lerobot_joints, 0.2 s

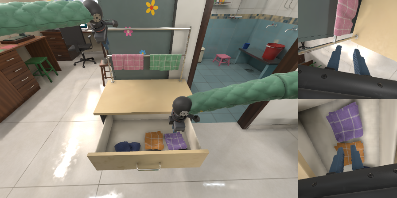R joints 98 46 -117 133 -111 70 -2, 569 -145 794, 15 1 -99, -99 -3 -15, 17. L joints 114 46 -104 96 79 -70 -36, 929 258 1146, 56 2 -83, -83 -2 -56, 28. Torso joints 592. Base. Head 0 39. Camera 149 1 1362, 77 0 -64, 0 -100 0
{"right_j1.pos": 97.7, "right_j2.pos": 46.5, "right_j3.pos": -117.3, "right_j4.pos": 132.5, "right_j5.pos": -110.6, "right_j6.pos": 69.7, "right_j7.pos": -1.9, "right_grip.pos": 15, "left_j1.pos": 114.4, "left_j2.pos": 45.5, "left_j3.pos": -104.5, "left_j4.pos": 95.8, "left_j5.pos": 79.4, "left_j6.pos": -70.0, "left_j7.pos": -35.6, "left_grip.pos": 26, "t1.pos": 592.1, "forward.pos": 0.0, "left.pos": 0.0, "turn_left.pos": 0.0, "pan.pos": 0.1, "tilt.pos": 39.0}

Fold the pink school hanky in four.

{"right_j1.pos": 100.5, "right_j2.pos": 45.6, "right_j3.pos": -115.2, "right_j4.pos": 132.9, "right_j5.pos": -109.6, "right_j6.pos": 71.3, "right_j7.pos": -1.1, "right_grip.pos": 15, "left_j1.pos": 114.2, "left_j2.pos": 45.5, "left_j3.pos": -104.5, "left_j4.pos": 95.9, "left_j5.pos": 78.7, "left_j6.pos": -69.6, "left_j7.pos": -35.3, "left_grip.pos": 26, "t1.pos": 592.5, "forward.pos": -0.1, "left.pos": 0.1, "turn_left.pos": 0.0, "pan.pos": 0.1, "tilt.pos": 39.0}
